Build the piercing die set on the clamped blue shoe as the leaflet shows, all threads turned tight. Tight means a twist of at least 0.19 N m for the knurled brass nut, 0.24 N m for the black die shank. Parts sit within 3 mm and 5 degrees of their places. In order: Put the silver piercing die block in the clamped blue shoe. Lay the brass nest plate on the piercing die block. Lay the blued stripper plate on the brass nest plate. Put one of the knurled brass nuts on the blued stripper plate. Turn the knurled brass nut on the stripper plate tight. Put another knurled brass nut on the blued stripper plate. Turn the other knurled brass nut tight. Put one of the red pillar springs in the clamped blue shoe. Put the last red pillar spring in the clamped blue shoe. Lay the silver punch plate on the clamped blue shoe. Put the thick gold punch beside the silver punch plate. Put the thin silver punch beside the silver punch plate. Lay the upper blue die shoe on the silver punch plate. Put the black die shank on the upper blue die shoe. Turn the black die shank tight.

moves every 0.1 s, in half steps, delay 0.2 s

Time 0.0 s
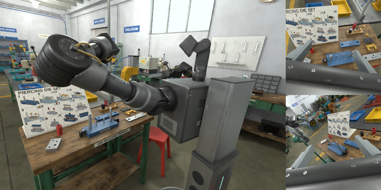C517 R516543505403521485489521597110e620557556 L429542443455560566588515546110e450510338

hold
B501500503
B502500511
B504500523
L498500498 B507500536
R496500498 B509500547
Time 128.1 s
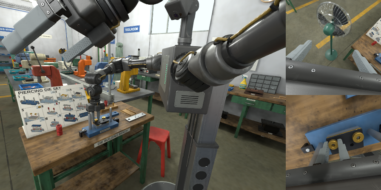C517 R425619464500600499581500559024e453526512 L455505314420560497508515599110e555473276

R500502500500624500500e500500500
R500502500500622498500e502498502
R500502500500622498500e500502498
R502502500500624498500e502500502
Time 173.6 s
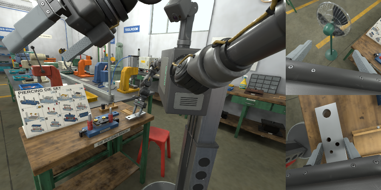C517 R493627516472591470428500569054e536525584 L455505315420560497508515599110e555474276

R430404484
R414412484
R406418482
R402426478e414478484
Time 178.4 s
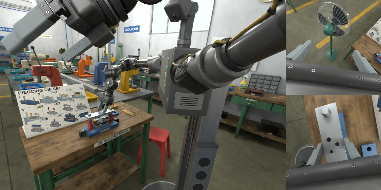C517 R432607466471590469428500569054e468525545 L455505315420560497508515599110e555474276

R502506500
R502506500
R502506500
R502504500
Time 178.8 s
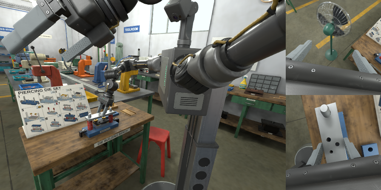C517 R432609466471590469428500569054e468527545 L455505315420560497508515599110e555474276

R502504500
R502502500
R502500500
R502502500
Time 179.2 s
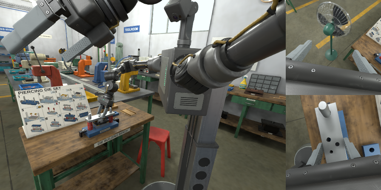C517 R432611466470590469428500569054e468529544 L455505315420560497508515599110e555474276

hold
hold
R500504500500500500511
R500500500
hold
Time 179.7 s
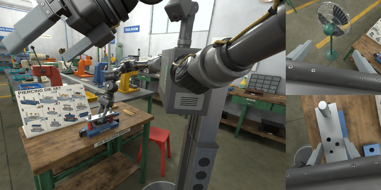C517 R432611466470590469428500569054e468529545 L455505314420560497508515599110e555474276

R500498500
hold
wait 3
R504492502
R506482506
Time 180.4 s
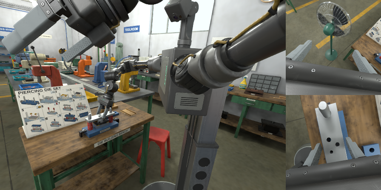C517 R432611466470590469428500569065e468529544 L455505314420560497508515599110e555474276

R512464512
R518450522500502500465
R524438542500508500500
R526436566500516500500
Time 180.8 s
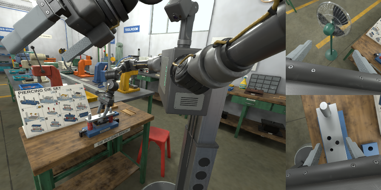C517 R433608467470590469428500569065e469527546 L455505314420560497508515599110e555474276

R526446590498528502500
R523458608498538502500
R519478618498544502500e580478572
R515488622498548502500
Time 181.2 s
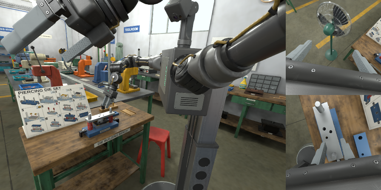C517 R439595482465590473438500578030e480518560 L455505314420560497508515599110e555474276

R513500622498548504500
R511506620500548504500
R509514620500548504500
R505518620500550504500
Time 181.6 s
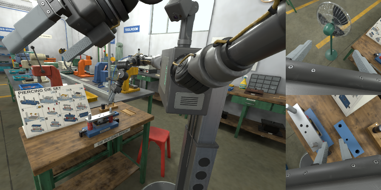C517 R441593505456588484466500594030e497517572 L455505314420560497508515599110e555474276

R505524620500550504500
R503528622500550504500
R501534620500548504500
R497538618502546504500e540504512
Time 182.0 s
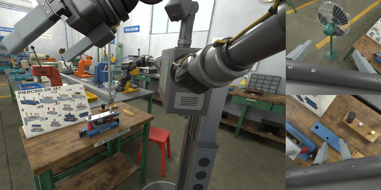C517 R442596526452587497494500600030e508519578 L455505315420560497508515599110e555474276

R493544608502544504500
R488546596502538504500
R488548572502528502500
R486542550502518502500
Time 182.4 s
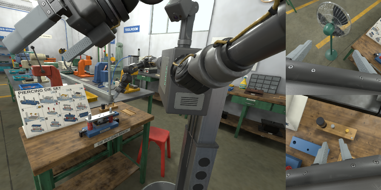C517 R442604549451586513526500597030e517520581 L455505315420560497508515599110e555474276

R488530526
R492518512500504500500
R496508502
hold
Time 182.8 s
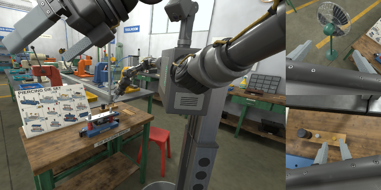C517 R439612560452586521539500592030e516523581 L455505315420560497508515599110e555474276

hold
hold
R498504502
R494510502
R490520504
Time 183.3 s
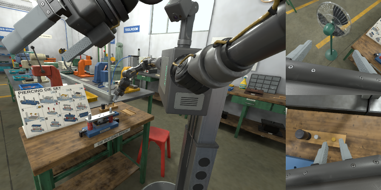C517 R439613560453586521540500592030e516524580 L455505315420560497508515599110e555474276

R484530506
R482534508
R482534508
R486526506
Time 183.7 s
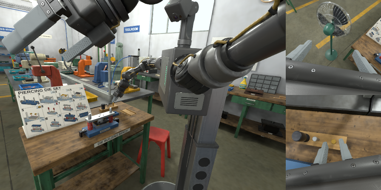C517 R436619561453586521540500592030e513526579 L455505314420560497508515599110e555474276

R490516504
hold
hold
hold
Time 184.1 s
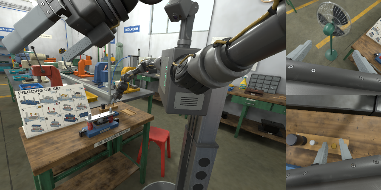C517 R434622562453586521540500592030e511528578 L455505315420560497508515599110e555474276

R500500500500500500470
hold
hold
hold
hold
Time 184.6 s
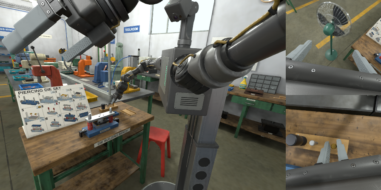C517 R434622562453586521540500592014e511528578 L455505315420560497508515599110e555474276

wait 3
R500492500
R500482500
R500464500
R502448498
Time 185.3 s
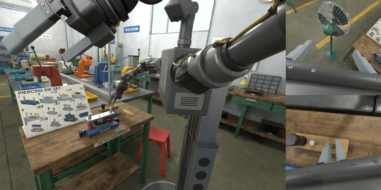C517 R434622562453586521540500592014e511528578 L455505315420560497508515599110e555474276

R500432492500498500500
R498424480500496500500
R496426454500490500500e494470502
R494432424500486500500e474472494
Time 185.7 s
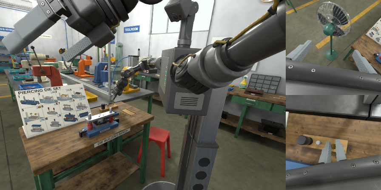C517 R434609561452586520539500592014e514523580 L455505315420560497508515599110e555474276

R494444402500482500500
R495452394500480498500
R495458388500476498500
R495464388500476500500
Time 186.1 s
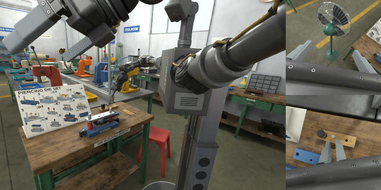C517 R433599547450585516530500595014e510519579 L455505315420560497508515599110e555474276

R495470386500478500500
R495472386500478500500e422478454
R495474384500476498500e418476448
R495478384500476500500e418474442
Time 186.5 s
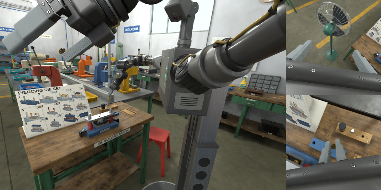C517 R432591522449585507513500599014e494516570 L455505315420560497508515599110e555474276

R495482384500478500500e416472432
R495484386500478500500e420462426
R495486384500476500500e424470422
R497492386500476498500e432480422
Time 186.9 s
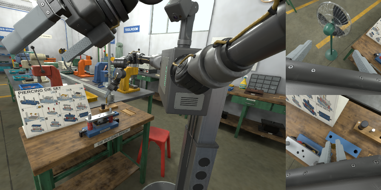C517 R431588503448585500500500600014e482512561 L455505314420560497508515599110e555474276

R497498382500476498500e434492416
R497502386498478500500e440500416
R497512392498478500500e448508420
R496518406498480500500e458518432
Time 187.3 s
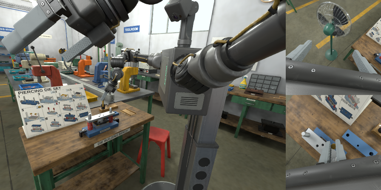C517 R431586477449586491482500598014e465507541 L455505314420560497508515599110e555474276

R498526434500486500500
R500526460500492502500
R500524482
R500514494
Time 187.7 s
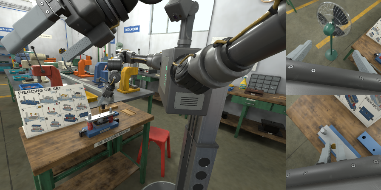C517 R430590463451586486473500596014e459510531 L455505314420560497508515599110e555474276

R500508500
hold
hold
hold
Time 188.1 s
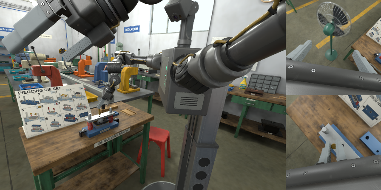C517 R430593462450586486472500596014e458513529 L455505314420560497508515599110e555474276

R500500500
R500504500
R500506500
R500508500
R500508500
R500508500
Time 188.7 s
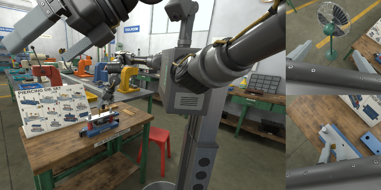C517 R430594462450585486472500596014e458514529 L455505314420560497508515599110e555474276

R500508500
R500508500
R502508500
R500506500
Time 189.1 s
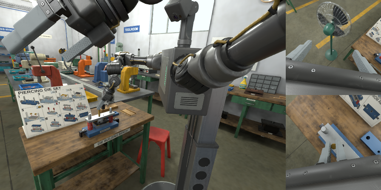C517 R430595462450586486472500596014e458515529 L455505314420560497508515599110e555474276

R500506500
R500510500
R500512500
R500512500
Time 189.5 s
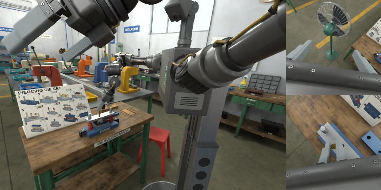C517 R430597462450586486472500596014e458517529 L455505314420560497508515599110e555474276

R500512500
R500512500
R500512500
R500512500
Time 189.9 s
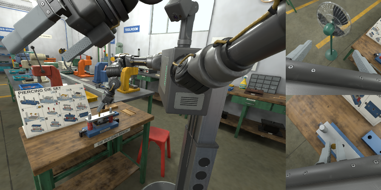C517 R430599462450586486472500596014e458519529 L455505314420560497508515599110e555474276

R500512500
R500512500
R500512500
R500514500
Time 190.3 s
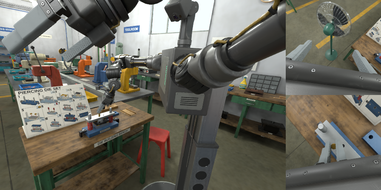C517 R430602462450586486472500596014e459521529 L455505314420560497508515599110e555474276

R500514500
R500512500
R500512500
R500512500
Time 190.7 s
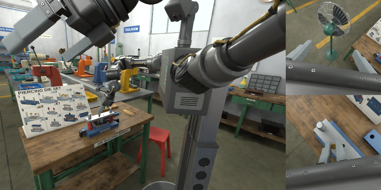C517 R430605462450586486472500596014e459524530 L455505314420560497508515599110e555474276

R500512500
R500512500
R502510500
R502508500
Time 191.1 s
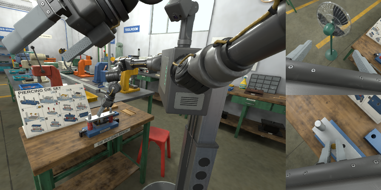C517 R430607462450586486472500596014e459525530 L455505314420560497508515599110e555474276

hold
hold
R500500500
hold
hold
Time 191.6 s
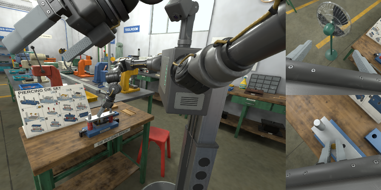C517 R430608462450585486472500596014e459526530 L455505314420560497508515599110e555474276

hold
hold
hold
R500500500500500498510
R500500500500500498508
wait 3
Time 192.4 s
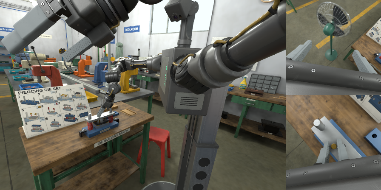C517 R430608462451586486472500596022e459526530 L455505314420560497508515599110e555474276

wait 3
R504492502
R510484504
R518470506
R524460512500500500503
R526452530500504500500
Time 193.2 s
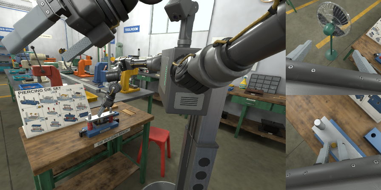C517 R431606462451586486472500596022e459525530 L455505314420560497508515599110e555474276

R526456554500512500500
R522466582500518500500e526452552
R515478604500524500500e536448564
R509490616500526500500e550464578
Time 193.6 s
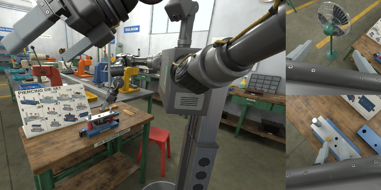C517 R437597472450586489478500598025e462516536 L455505314420560497508515599110e555474276

R505498616500528500500
R501504616500528500500
R497508614500528500500
R495512614500528500500
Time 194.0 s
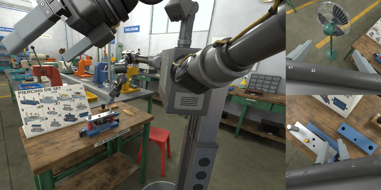C517 R438596494448586498496500600025e473512552 L455505314420560497508515599110e555474276

R493516614500528500500
R491520614500528500500
R489524612502526500500
R487528610502526502500
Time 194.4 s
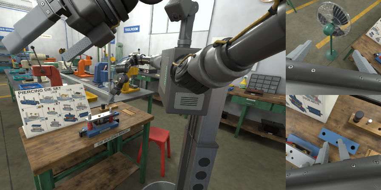C517 R436598514449586506513501599025e484514563 L455505314420560497508515599110e555474276

R485532608500526502500
R484536602500524502500
R480540592500520500500
R478542572500516500500
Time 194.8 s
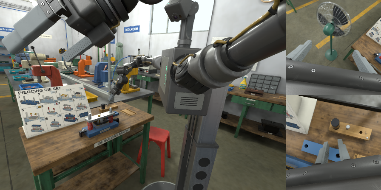C517 R433605537451585516532500595025e499520574 L455505315420560497508515599110e555474276

R480538550500510500500
R486528526
R490518512
hold
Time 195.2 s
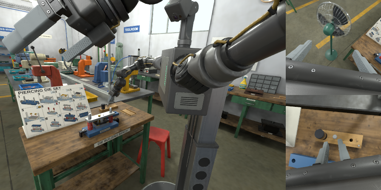C517 R429612548452586520539500592025e501522575 L455505315420560497508515599110e555474276

R498502500500502502500
hold
hold
hold
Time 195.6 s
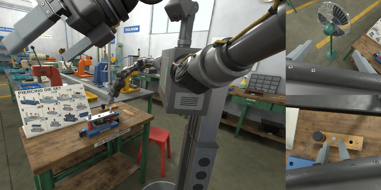C517 R429613549452585520540500592025e501523574 L455505314420560497508515599110e555474276

R498504502
R494510504
R488520506e488502494
R484528508
R480534510
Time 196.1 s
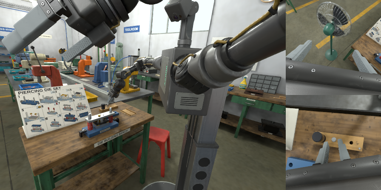C517 R428615549452585521540500592025e501524574 L455505314420560497508515599110e555474276

R482534508
R486524506
R490516504
hold
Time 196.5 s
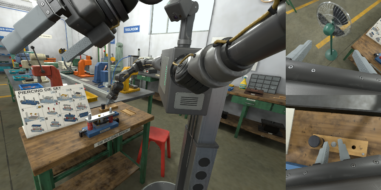C517 R424622551452585521540500592025e497527572 L455505315420560497508515599110e555474276

R498502500
hold
R500500500500500500476
hold
hold
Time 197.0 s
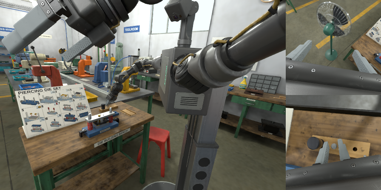C517 R423623551452585521540500592025e497527571 L455505314420560497508515599110e555474276

hold
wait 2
R500490500
R502480500
R500458500
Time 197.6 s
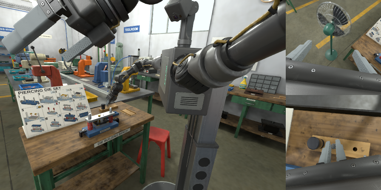C517 R423623551452585520540500592014e497527571 L455505314420560497508515599110e555474276

R502442498
R502424486500496498500
R504418470500492498500
R506418442500486500500
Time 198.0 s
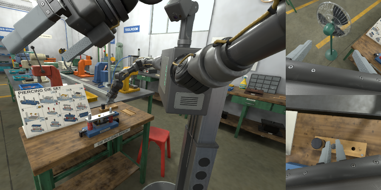C517 R423614551452585520540501592013e499523573 L455505315420560497508515599110e555474276

R508428416500480500500e478462492
R513440396502476500500
R513450388502474498500
R515458382500472500500
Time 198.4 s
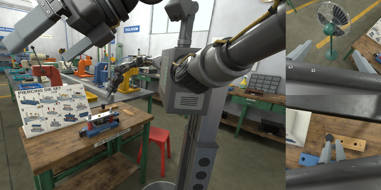C517 R425599539450585515530501595013e496516572 L455505315420560497508515599110e555474276

R515464384498472500500
R517470384500472500500
R517472382500472498500e434474446
R517478380500470498500e430472438
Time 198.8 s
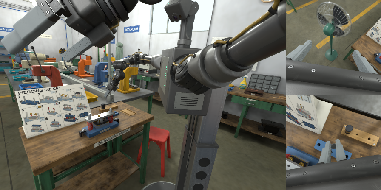C517 R428591520448585507514500599013e489513567 L455505314420560497508515599110e555474276

R515482380500472500500e434474434
R517490380500472500500
R519494382500472500500
R519506386498472500500
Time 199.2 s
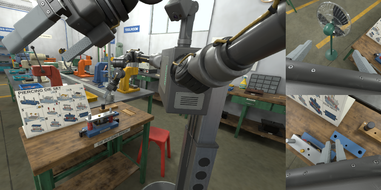C517 R432587493448585496493500600013e473507551 L455505314420560497508515599110e555474276

R517516394498474500500
R512526422498480500500
R506530450500488500500
R502528478500494500500
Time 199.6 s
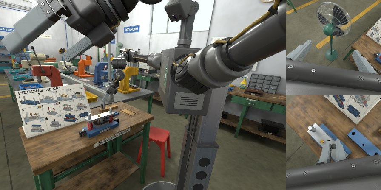C517 R435588474449585488477500597013e465508540 L455505314420560497508515599110e555474276

R502520492
Re500502500
hold
hold
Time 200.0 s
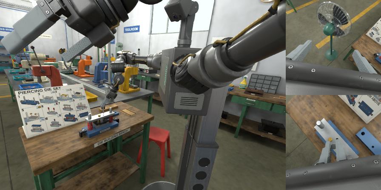C517 R436593467450585485471500596013e461513535 L455505314420560497508515599110e555474276

hold
hold
R500502500
R500506500
